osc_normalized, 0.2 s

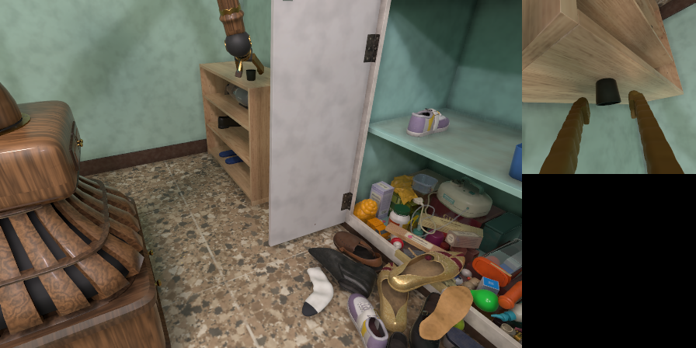R 907 548 674, 49 75 -43, -83 55 1, 74. Camera 292 -782 923, 39 78 -48, 89 -45 0

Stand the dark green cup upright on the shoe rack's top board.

[-0.046, -0.077, 0.080, 0.000, 0.000, 0.000, -0.06]
